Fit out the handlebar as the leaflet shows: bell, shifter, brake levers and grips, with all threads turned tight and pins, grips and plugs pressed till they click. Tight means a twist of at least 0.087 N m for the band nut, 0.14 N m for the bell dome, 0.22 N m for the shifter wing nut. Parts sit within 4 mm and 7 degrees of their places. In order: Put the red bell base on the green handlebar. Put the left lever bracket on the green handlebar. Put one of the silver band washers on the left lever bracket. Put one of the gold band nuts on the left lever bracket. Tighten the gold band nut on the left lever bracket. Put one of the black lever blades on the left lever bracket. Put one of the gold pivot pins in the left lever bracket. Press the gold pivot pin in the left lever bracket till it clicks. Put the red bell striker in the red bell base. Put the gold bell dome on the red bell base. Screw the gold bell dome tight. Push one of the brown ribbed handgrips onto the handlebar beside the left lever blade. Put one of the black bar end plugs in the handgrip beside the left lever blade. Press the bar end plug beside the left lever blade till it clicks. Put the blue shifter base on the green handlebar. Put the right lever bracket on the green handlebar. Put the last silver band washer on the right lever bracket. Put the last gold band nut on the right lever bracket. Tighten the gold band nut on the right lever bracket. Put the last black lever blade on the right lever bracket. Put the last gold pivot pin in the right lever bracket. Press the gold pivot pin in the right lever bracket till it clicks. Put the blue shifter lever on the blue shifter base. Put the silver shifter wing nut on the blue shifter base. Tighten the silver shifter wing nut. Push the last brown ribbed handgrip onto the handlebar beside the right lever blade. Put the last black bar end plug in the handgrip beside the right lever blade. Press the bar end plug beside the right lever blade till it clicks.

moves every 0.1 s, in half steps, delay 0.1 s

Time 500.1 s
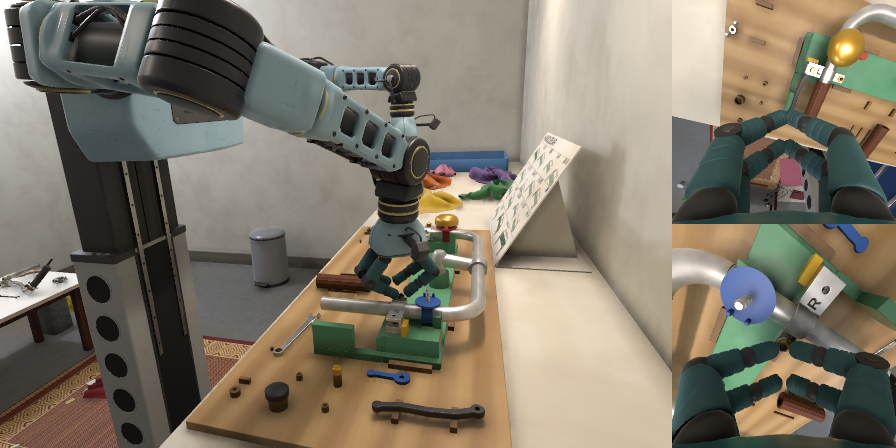C515 R520571404497600509406501465008t519488610i519512610m481510608r481490608e470485353 L541538510500600500494500400000t519507628i519497626m481496626r481506627e485477564

R481502485496342501500 Lt500504503i500494503m500495503r500506503
R485500481498340504500 Lt500504502
R491502478501340507500i500500499 Lr500503501
R495500480502352509500 Lt500488493i500516490m500517490r500483490
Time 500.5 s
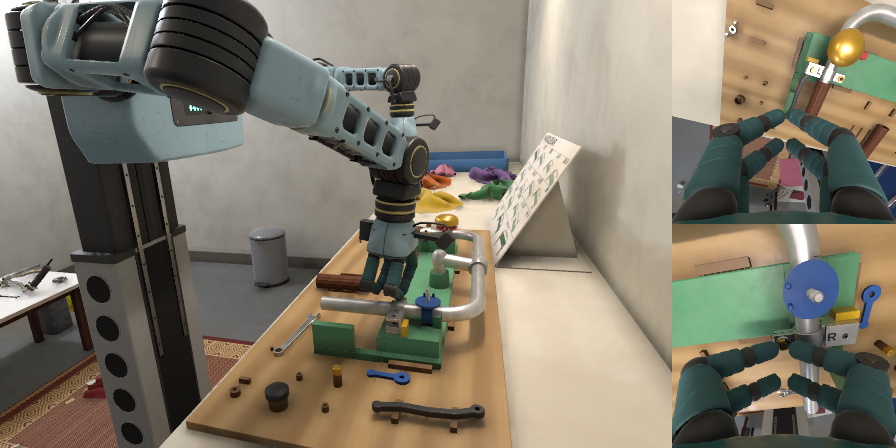C515 R517571401491600502466499406008t519488610i519512610m481511609r481489609e471484354 L541538510500600500494500400003t519511630i519493628m481492629r481511629e485478564

R498502486503394506500 Lt500476485i500532476m500532475r500467476
R499500493501440504500 Lt500474483i500534471m500534470r500465471
Lt500482489i500525481m500526480r500474481
Lt500488493i500517488m500518487r500481488
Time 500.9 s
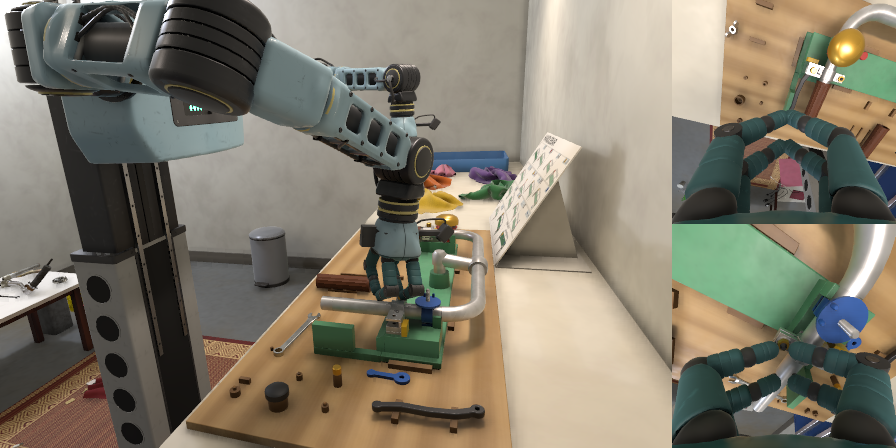C515 R516571398488599497521500402008t519488610i519512609m481511609r481489609e472484355 L541538510500600500494500400000t519507627i519498625m481496626r481506626e485478564

Lt500494498i500509495m500510494r500490495
Lt500500501i500500501m500501500r500499500
Lt500504503i500494504m500495503r500506503
Rt500503499i500498500m500498500r500502500 Li500494502m500495502
Rt500505499i500495500m500496500r500505500 Lt500501501i500498501m500498501r500502501
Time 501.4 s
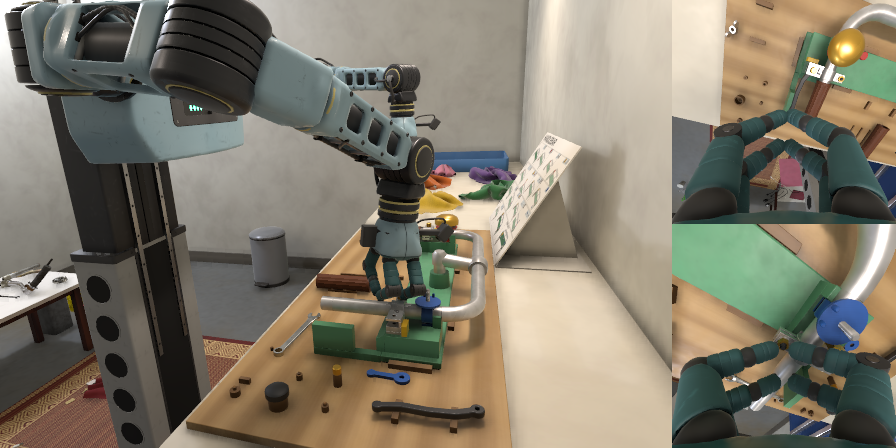C515 R516571398488599497523500403008t519488610i519512609m481511609r481489609e472484355 L541538510500600500494500400000t519510629i519495627m481494628r481508628e485478564

Rt500505500m500496501 Lt500487493i500518489m500518489r500481490
Ri500495500m500496500r500505500 Lt500475484i500533475m500533474r500466475
Rt500501499i500499499m500499499r500501499 Lt500475482i500533471m500533471r500466471
Rt500506494i500490492m500491492r500509492 Lt500482489i500524482m500525481r500475481
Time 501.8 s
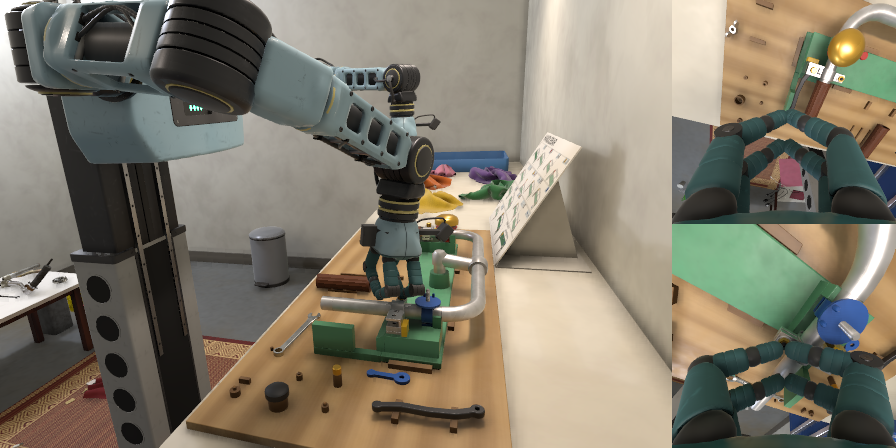C515 R516571398488599497523500403000t519492610i519509609m481508609r481493609e472484355 L541538510500600500494500400000t519507628i519497626m481496626r481506627e485478564

Rt500511489i500483484m500484485r500515485 Lt500489493i500516489m500517488r500483488
Rt500514486i500480479m500482481r500518481 Lt500495497i500508495m500509495r500491495
Lt500501500i500499500m500500501r500501500
Rm500483483r500517483 Lt500504502i500493503m500495503r500505503
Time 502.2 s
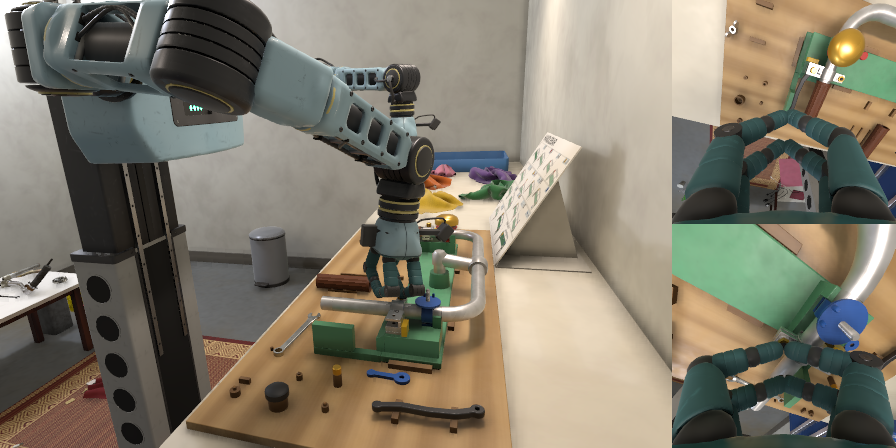C515 R516571398488599497523500403000t519492609i519508609m481505607r481496606e472484355 L541538510500600500494500400000t519508628i519497625m481495626r481506627e485478564

Li500494503
Lt500501501i500498502m500498501r500501501
Lt500487493i500518490m500518489r500481489
Lt500475485i500533475m500533475r500467475
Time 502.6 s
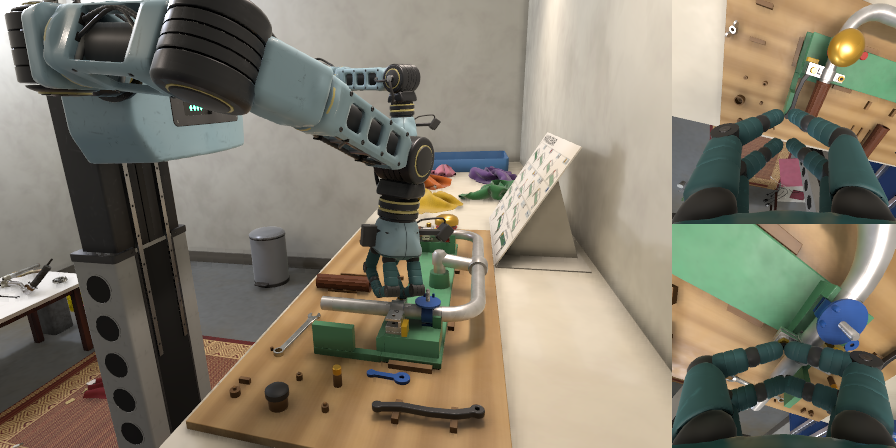C515 R516571398488599497523500403000t519492609i519508609m481505607r481496606e472484355 L541538510500600500494500400002t519511630i519493628m481492629r481509629e485478564

Lt500475483i500533471m500533471r500467471
Lt500482489i500524481m500525480r500475481
R498502504500514500500 Lt500488494i500516489m500517488r500483489
R498502507500534500500 Lt500495498i500508495m500509495r500491495
R498502510500552500500 Lt500501501i500499500m500500501r500501500
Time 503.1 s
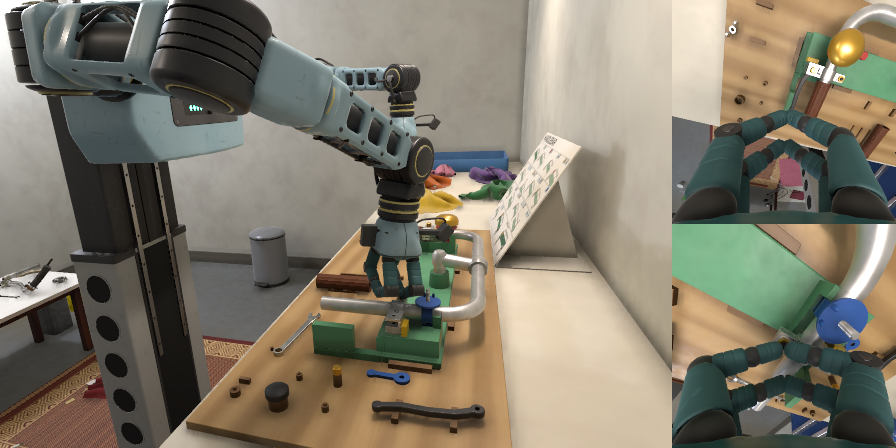C515 R516571398488599497520500402000t519492609i519508609m481505607r481496606e472484355 L541538510500600500494500400000t519507628i519497625m481496626r481506626e485478564

R498502513500562500500 Lt500504503i500494503m500495503r500506503
R499502514500566500500 Lt500504502
R499502514500566500500e492500491 Lt500501500i500498501m500498500r500501501
R501502513500566500500e495496491 Lt500487493i500518490m500518489r500481490
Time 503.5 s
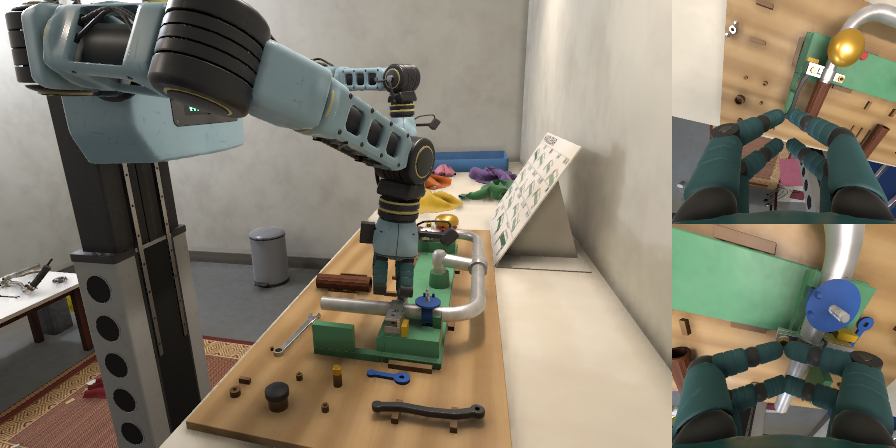C515 R516571400488599501487500401000t519492609i519508609m481505607r481496606e472484354 L541538510500600500494500400003t519511630i519492628m481492629r481511629e485478564

R501502513500566500500e496496493 Lt500475484i500533475m500533474r500466475
R504502513499568499500e495500491 Lt500476484i500533472m500533472r500466472
R504502513500568500500 Lt500482489i500524481m500525481r500474481
R505502512500568500500 Lt500488494i500516489m500517489r500482488
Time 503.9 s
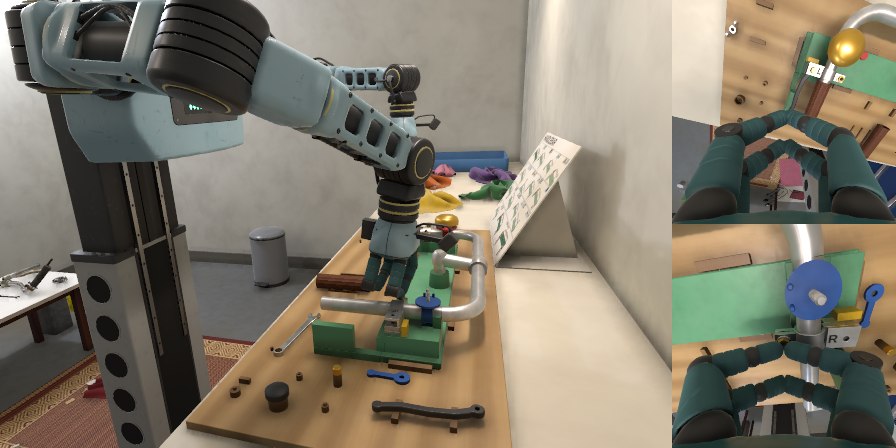C515 R517571402489599505453500412000t519492609i519508609m481505607r481496606e472484354 L541538510500600500494500400000t519507627i519498625m481496626r481506627e485477564

R504502510500566500500 Lt500495497i500508495m500509495r500491494
R505502509500566500500 Lt500501501i500499501m500499501r500500499
R505502509500566500500 Lt500505503i500494503m500494503r500505503
R508502509500568500500 Lr500504502
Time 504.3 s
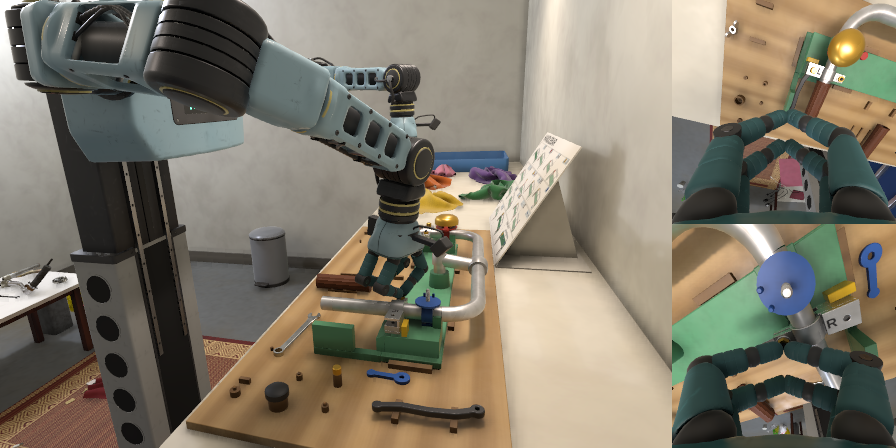C515 R518571403492599509425500434000t519492609i519508609m481505607r481496606e471484354 L541538510500600500494500400000t519509629i519496626m481495627r481508627e485477564

R507502507500568500500 Lt500501501i500498501m500498501r500501501
R508502506500568500500 Lt500486492i500518489m500518489r500481489
R508502506500568500500 Lt500475484i500533475m500533475r500467475
R510502505500568500500 Lt500476483i500533472m500533472r500467472
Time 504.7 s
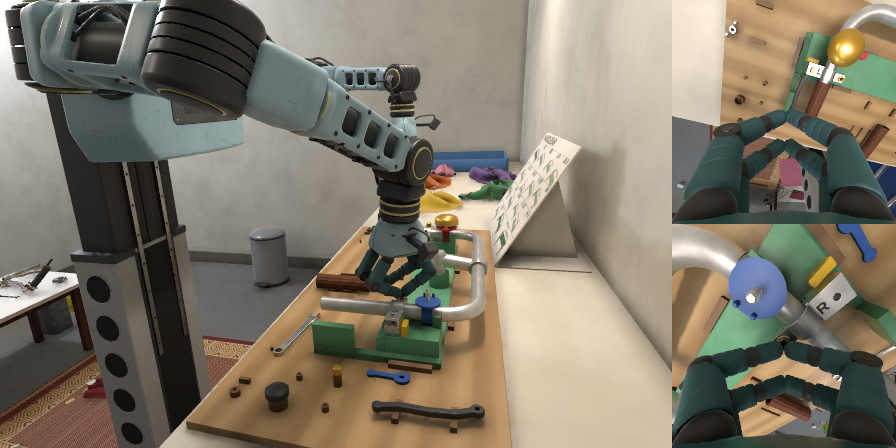C515 R520571404496599512406500466000t519492609i519508609m481505607r481496606e471484353 L541538510500600500494500400000t519507628i519497626m481495626r481506627e485477564

R508502503500566500500 Lt500483489i500524481m500525481r500475481
R507502502500554500500 Lt500489494i500516489m500517489r500483489
Lt500495498i500508496m500509495r500491496
Lt500501501i500499501m500500501r500500501
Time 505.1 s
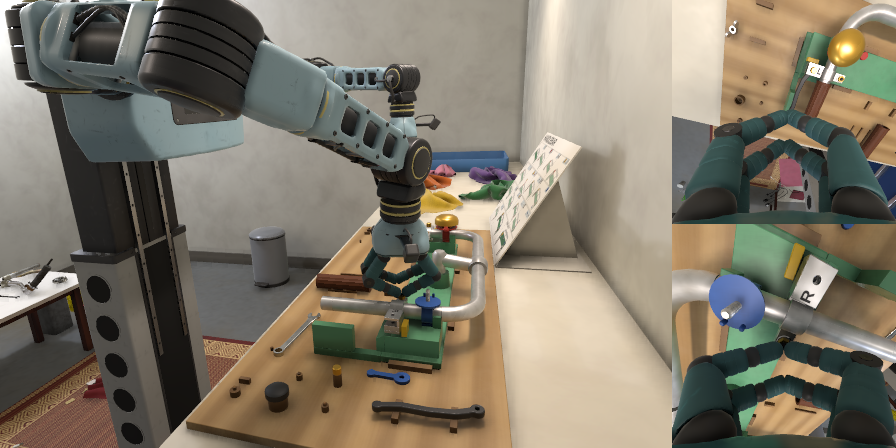C515 R521571404499599513400500498000t519492609i519508609m481505607r481496606e470484353 L541538510500600500494500400000t519508628i519498625m481496626r481506626e485477564

R499502501 Lt500504502i500494503m500495503r500506503
Lr500505502
Lt500501500i500498501m500499500r500501500
Rt500514488i500480480m500484484r500516484 Lt500487493i500518490m500518489r500481489
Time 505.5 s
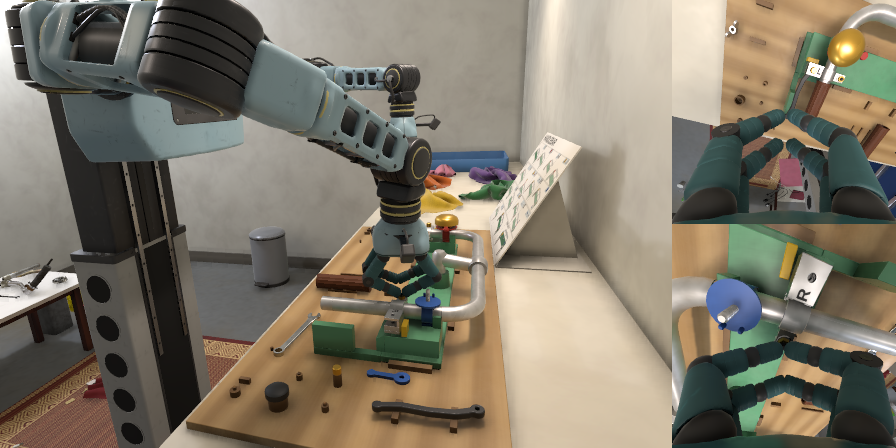C515 R522571404500599513400500502000t519492609i519508609m481505607r481496606e470484352 L541538510500600500494500400002t519511630i519493628m481492629r481510629e485477564

Rt500507494i500489491m500491493r500509493 Lt500475485i500532475m500533474r500466475
Rt500499500i500501500m500501500r500499500 Lt500475483i500533471m500533471r500466471
Rt500497500i500503500m500502500r500498500 Lt500482489i500525480m500526480r500474480
Rt500497500m500503499r500497499 Lt500488493i500517488m500518488r500482488
